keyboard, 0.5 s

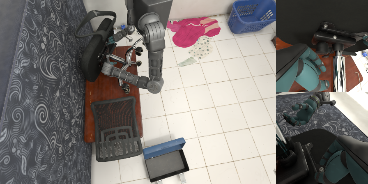R -242 1154 859, -87 46 -17, -21 -66 -72, 11, tips 15 28 124, 15 65 125, 6 44 74, -10 40 66. L -191 1173 676, 53 62 58, 82 -55 -17, 22, tips 15 -29 124, 21 -66 126, 4 -66 125, -12 -66 122. Base. Camera 1839, 1 94 34, 100 -1 0

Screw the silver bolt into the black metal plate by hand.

R> a1 r1 s2 i30 e3 l11
